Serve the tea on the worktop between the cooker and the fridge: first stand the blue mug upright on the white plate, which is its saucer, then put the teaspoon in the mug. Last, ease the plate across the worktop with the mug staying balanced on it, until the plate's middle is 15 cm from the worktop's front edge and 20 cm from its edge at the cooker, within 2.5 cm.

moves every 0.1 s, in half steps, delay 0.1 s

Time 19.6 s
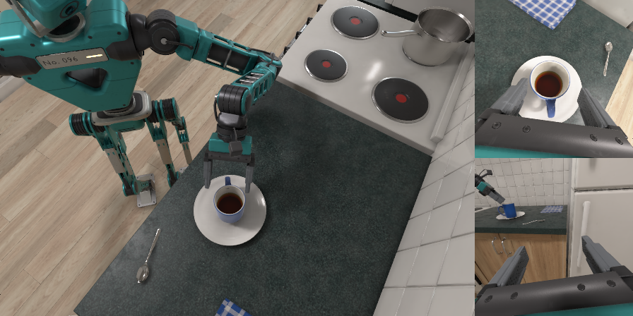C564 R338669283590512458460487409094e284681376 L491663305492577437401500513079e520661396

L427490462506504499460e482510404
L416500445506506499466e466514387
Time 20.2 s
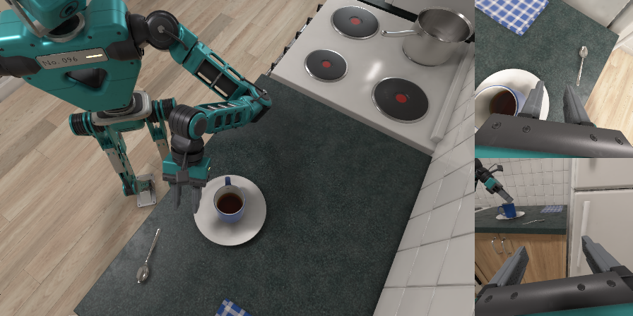C564 R338669283590512458460487409094e284681377 L466665291490582443402500518036e511665369

L423558463504506499500
L430560468504506501500
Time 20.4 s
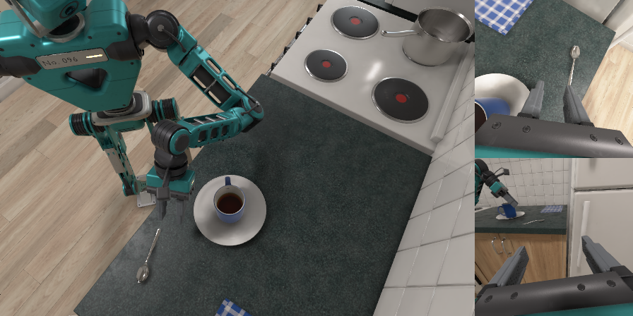C564 R338669283590512458460487409094e284681377 L457671286489583445402500520036e505667362

L441554474504504501500
L460540483504504501500
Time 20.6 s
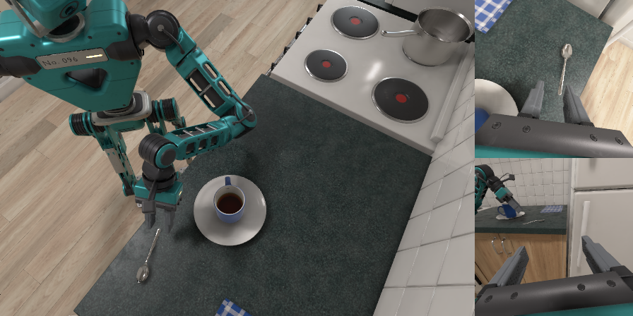C564 R338669283590512458460487409094e284681377 L449677283488584447403500522036e500670358

L475524490
L488510496
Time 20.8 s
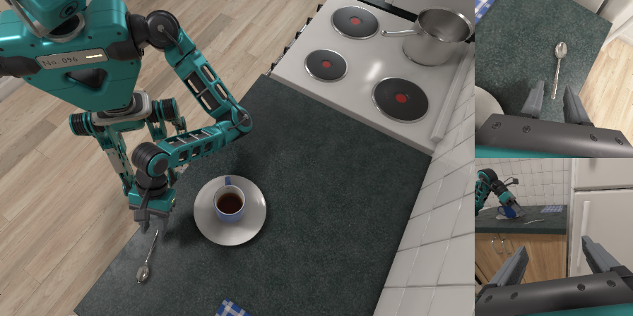C564 R338669283590512458460487409094e284681376 L446681281487585449403500523036e497671356

L496504499
L500500500
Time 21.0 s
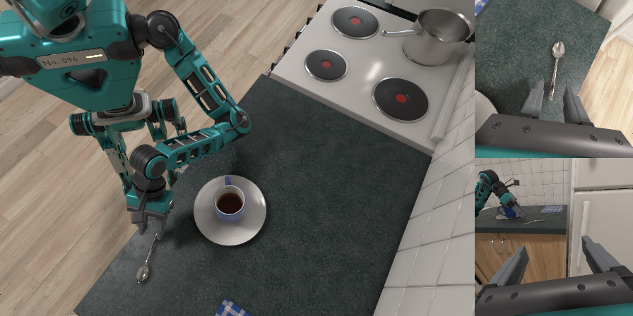C564 R338669283590512458460487409094e284681376 L445682281487585448403500524036e496672355

hold
L500500500
L501508496
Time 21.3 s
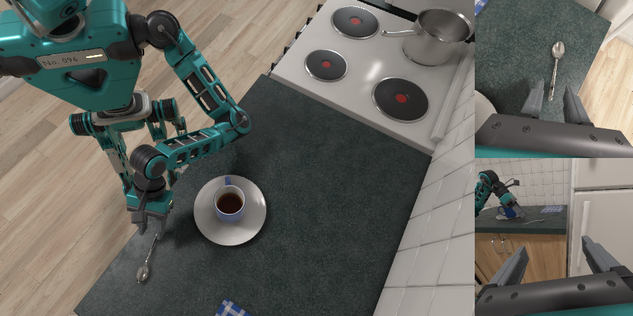C564 R338669283590512458460487409094e284681376 L445682281487585448403499524036e496672355

L499520494
L498532489
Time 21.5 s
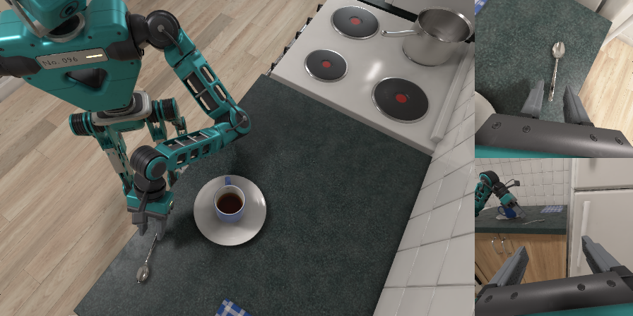C564 R338669283590512458460487409094e284681376 L445684280487585448403499524036e496673356

L496540487500502500500
L498538489
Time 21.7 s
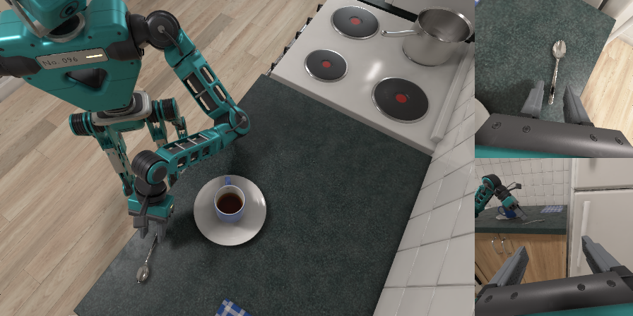C564 R338669283590512458460487409094e284681376 L444687279487585448403499524036e495673356

L499528494
L499518496
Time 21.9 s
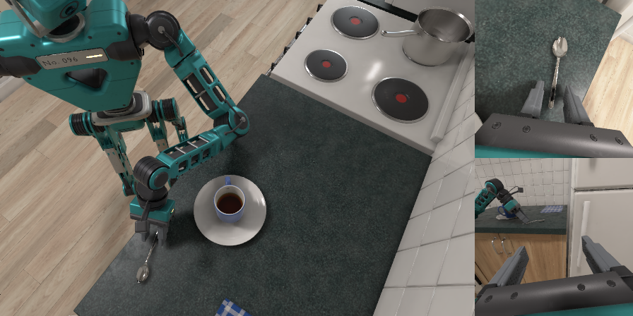C564 R338669283590512458460487409094e284681376 L444691278487585449403500524036e495675357

L498512500
L500506500
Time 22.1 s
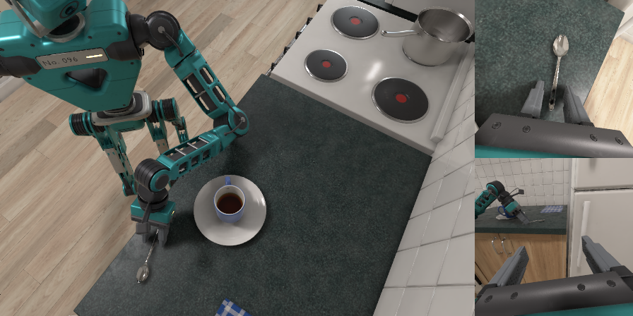C564 R338669283590512458460487409094e284681376 L444692278487585449403500524036e495675358

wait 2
L500506500500500500464
hold
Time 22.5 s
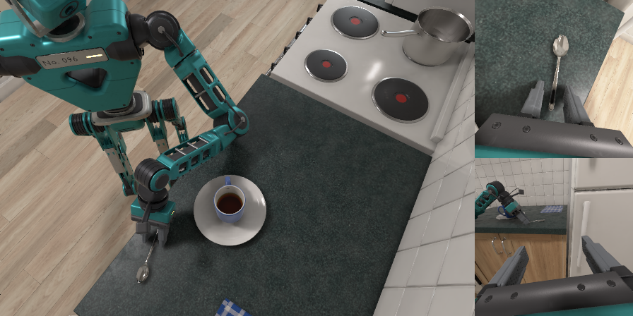C564 R338669283590512458460487409094e284681376 L444692278487584448403500524036e495675358

L500506500502500500500
hold
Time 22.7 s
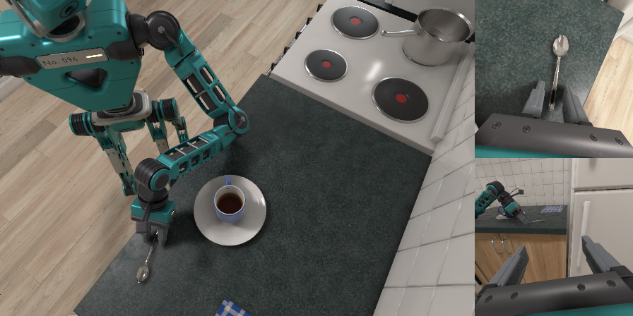C564 R338669283590512458460487409094e284681376 L444692278487584448403500524028e495675358

hold
hold
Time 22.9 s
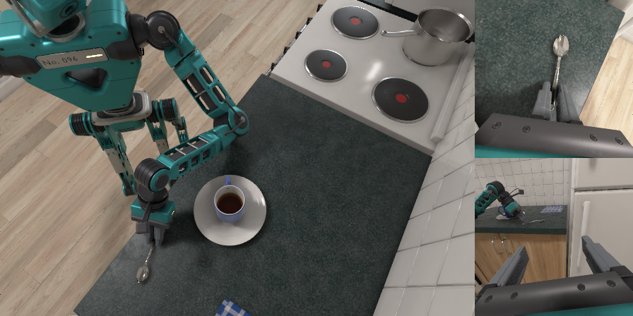C564 R338669283590512458460487409094e284681376 L444692278487585448403500524010e495675358

hold
hold
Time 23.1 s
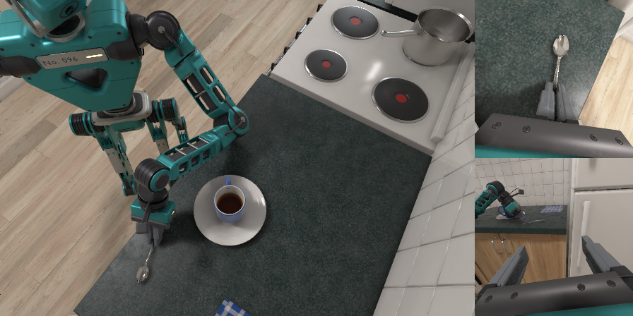C564 R338669283590512458460487409094e284681376 L444692278487585448403500524007e495675358

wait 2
L500498502502502498500
L500488502503502496500
L502470500503506494500
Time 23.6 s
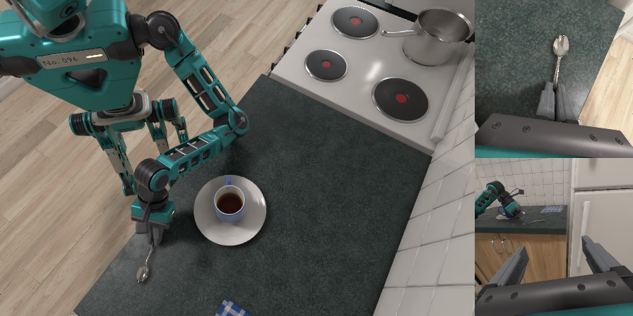C564 R338669283590512458460487409094e284681376 L444692278487585449403500525007e495675358

L506454503504510490500
L517440507509516483500
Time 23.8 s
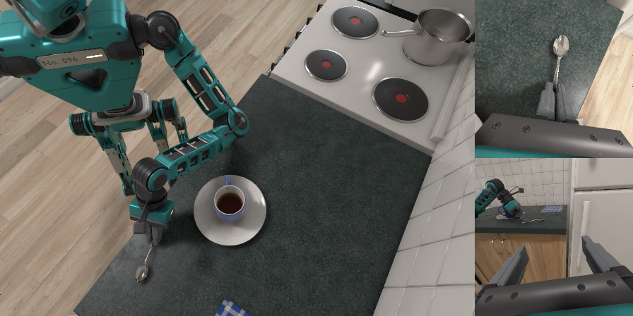C564 R338669283590512458460487409094e284681376 L444690278488586450404502527007e495673356

L526432512514524476500
L538430516517530468500e522420465
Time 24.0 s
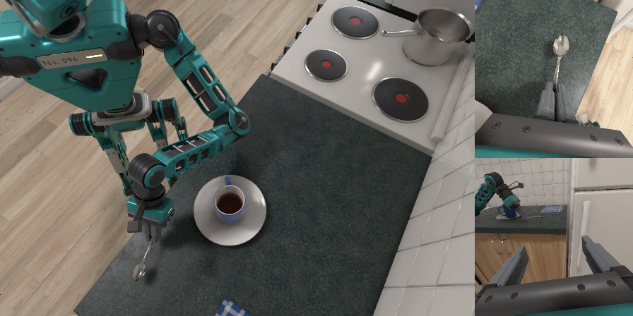C564 R338669283590512458460487409094e284681376 L446683279490588453406507532007e496669353

L547430520520536465500e535396473
L555428521522538463500e536382482
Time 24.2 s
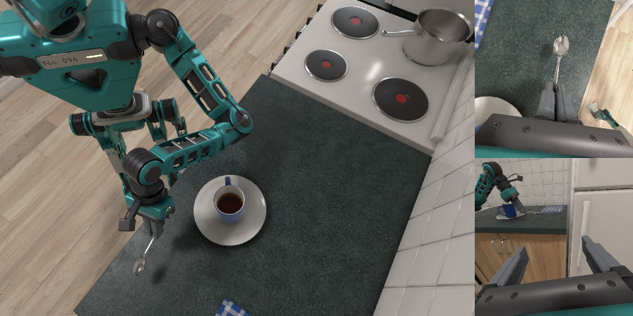C564 R338669283590512458460487409094e284681376 L450676280496591460411515544007e498661349

L555428521523538461500e530382491
L555428521521538459500e521388497
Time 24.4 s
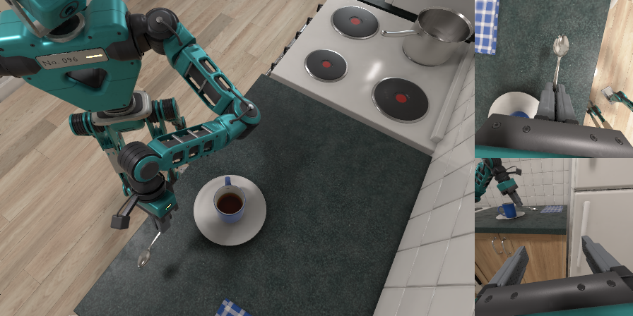C564 R338669283590512458460487409094e284681376 L457666283506595469425525561007e503641346

Re500500498 L557428522521538459500e513390504
L559432522523538459500e510398512
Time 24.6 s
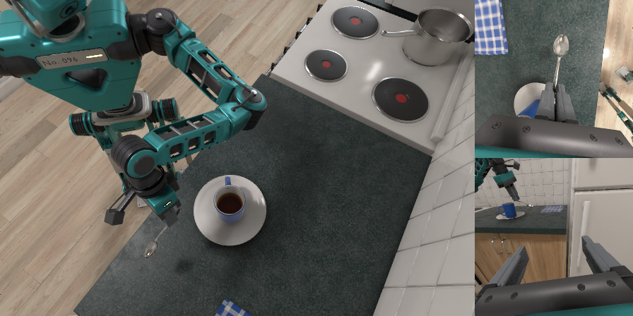C564 R338669283590512458460487409094e284681376 L462660285514595474435529570007e504635346

L560440520523540459500e507404519
L560452518523540461500e504416523
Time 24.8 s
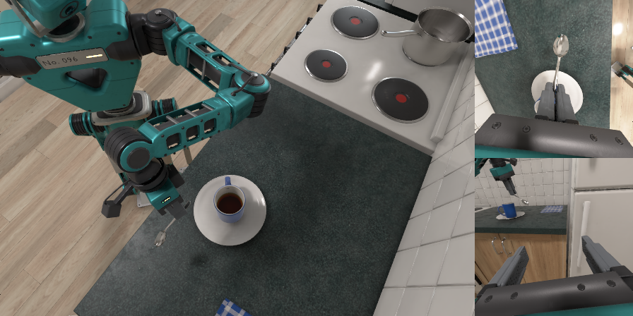C564 R338669283590512458460487409094e284681376 L468652288526594479451532581007e505624347

L560462520523538461500e503424529
L561472520521538459500e504428535
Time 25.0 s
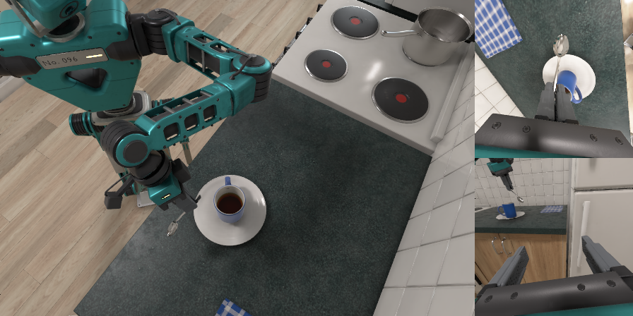C564 R338669283590512458460487409094e284681376 L475647290537591482469530590007e506614350

L562478518521540459500e504438537
L562480518523540459500e502444537
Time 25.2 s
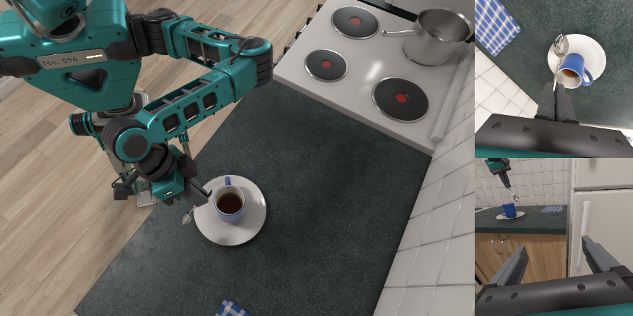C564 R338669283590512458460487409094e284681376 L483643292551584483492525597007e506603356

L560482518523538461500e502448539
L552482517520534467500e506466536
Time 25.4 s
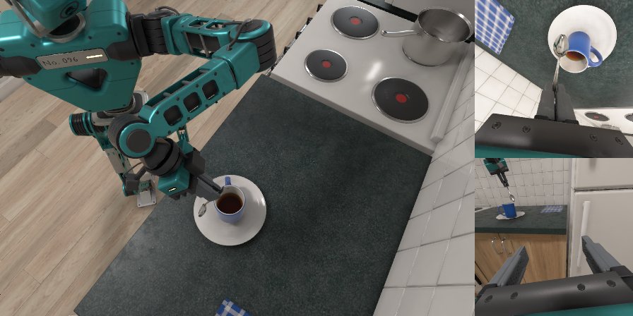C564 R338669283590512458460487409094e284681376 L489642294558579482506518598007e507600358

L544484513517528470500e510486528
L531490507512520478500
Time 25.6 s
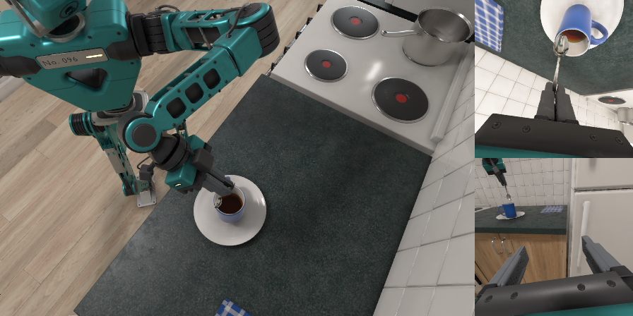C564 R338669283590512458460487409094e284681376 L495640296566572479520509597007e507596362

L520494503506512487500
L508496501503506494500
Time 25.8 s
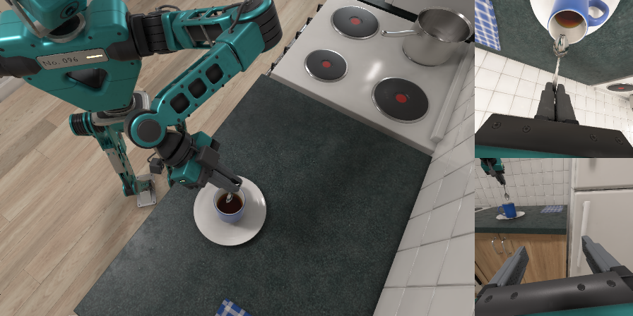C564 R338669283590512458460487409094e284682376 L499638297571567477530501595007e509596365

hold
hold
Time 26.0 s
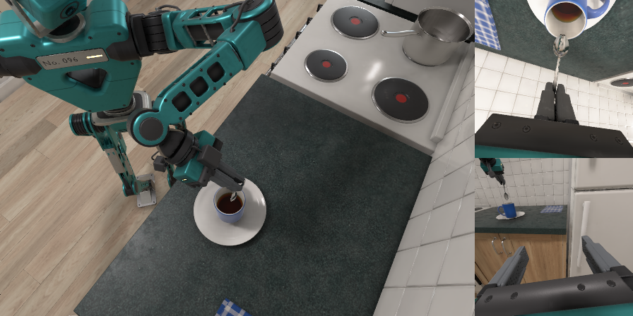C564 R338669283590512458460487409094e284682376 L500638297571566476532500595007e509596365

L500510500
L500524500
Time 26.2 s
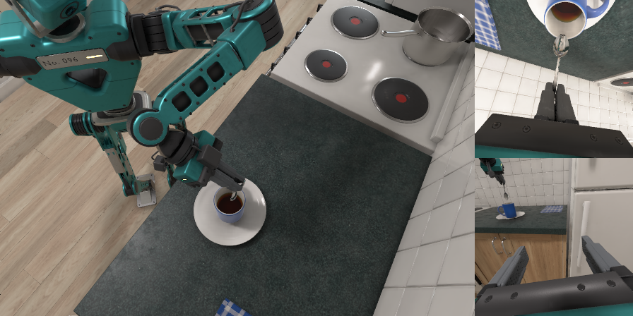C564 R338669283590512458460487409094e284681376 L500638297572566476532500595007e509596365

L500540500
L500552500
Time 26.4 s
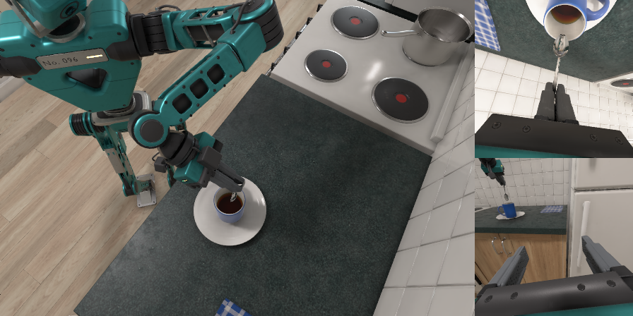C564 R338669283590512458460487409094e284681376 L499640297571566476532500595007e509597365

L498562500
L498564500
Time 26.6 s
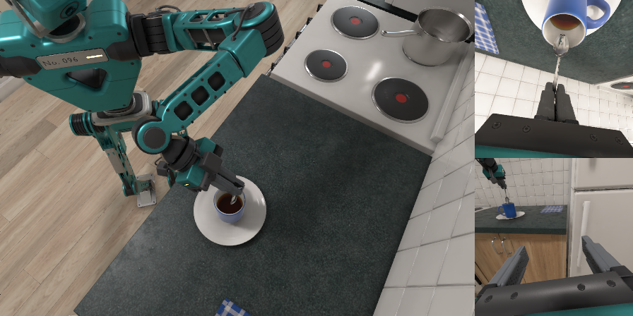C564 R338669283590512458460487409094e284681376 L499648297572566476531500595007e510600363

L500562500
L500556500
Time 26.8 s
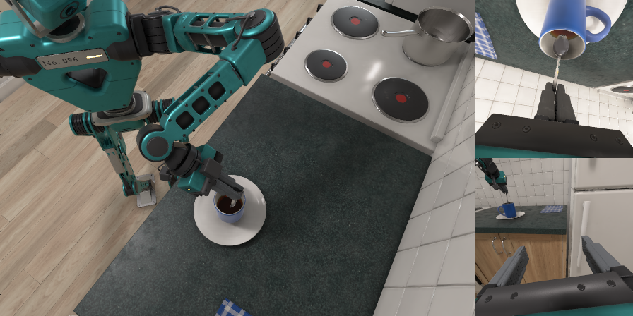C564 R338669283590512458460487409094e284681376 L499655297572566476531500595007e510603361

L500546500
L500532500
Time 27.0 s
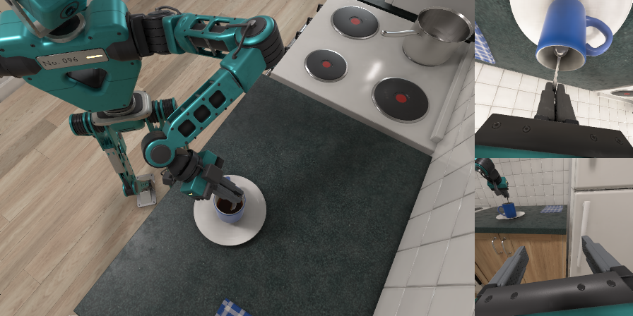C564 R338669283590512458460487409094e284681376 L499661297572566476531500595007e510605360

L500520500
L500512500500500500516
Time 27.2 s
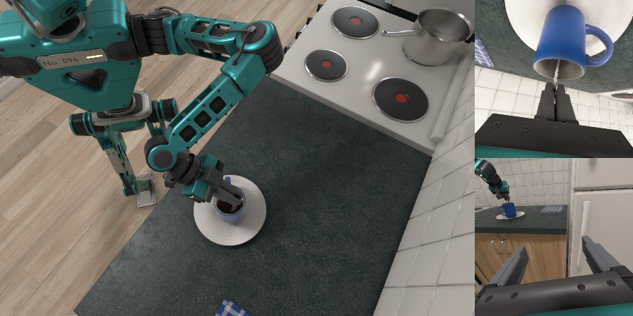C564 R338669283590512458460487409094e284681376 L499663297572566476531500595007e510606359

L500506500
hold
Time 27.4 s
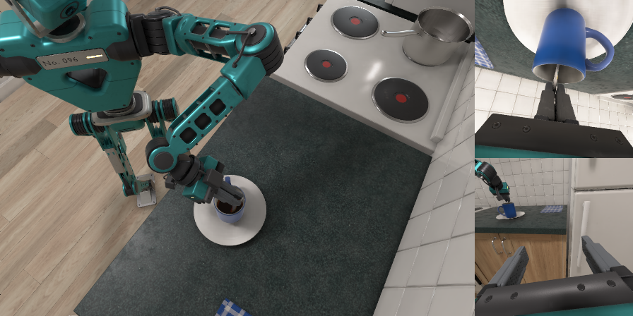C564 R338669283590512458460487409094e284681376 L499665297572566476531500595007e510606359

hold
hold
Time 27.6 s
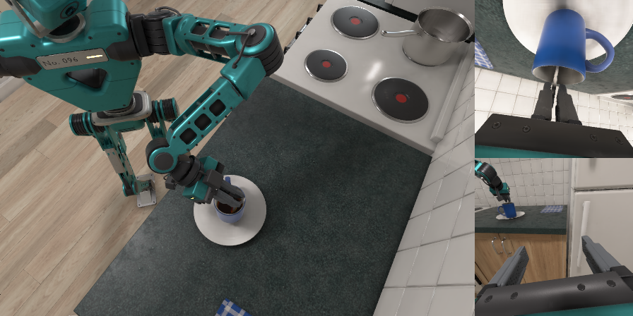C564 R338669283590512458460487409094e284681376 L499665297572566476531500595022e510606359

hold
hold
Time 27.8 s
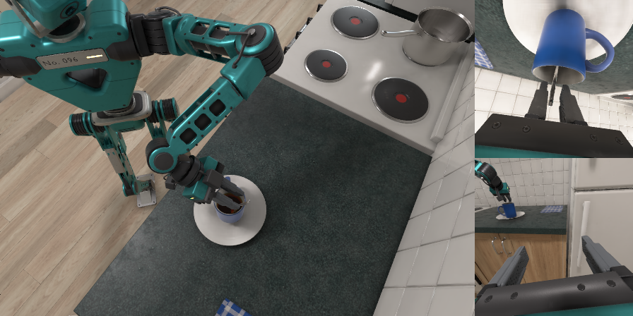C564 R338669283590512458460487409094e284681376 L499665297572566476531500595023e510606359

hold
L496496501
